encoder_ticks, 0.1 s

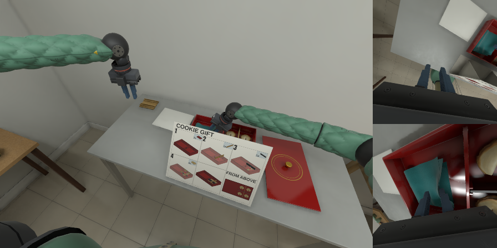R joints 64 38 -87 96 77 -55 68, 780 -48 861, 9 42 -90, -18 -88 -43, 24. L joints 105 64 -107 118 -86 83 53, 676 346 1151, 0 -1 -100, 1 -100 1, 24. Torso joints 806. Base. Head 9 46. Camera 145 16 1566, 68 10 -72, 15 -99 0
2779,2478,1055,3142,2923,1427,2822,24,3247,2781,829,3390,1069,2998,2649,24,806,0,0,2048,2145,2568

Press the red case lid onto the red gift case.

2798,2502,1064,3172,2941,1408,2824,24,3247,2781,829,3390,1069,2998,2649,24,805,0,0,2048,2144,2568
